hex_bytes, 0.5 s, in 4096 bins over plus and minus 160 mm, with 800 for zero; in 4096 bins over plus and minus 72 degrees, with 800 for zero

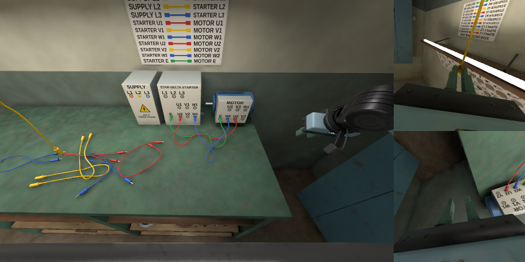R 382 341 316, 10 87 48, -97 -1 23, 26. L -425 -165 290, 74 9 66, -67 1 74, 10. Base. Head 0 46. Camera 1346, 0 72 70, 100 0 0

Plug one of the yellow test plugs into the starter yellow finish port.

800800800800800800C39800800800800800800FFF800800800800800
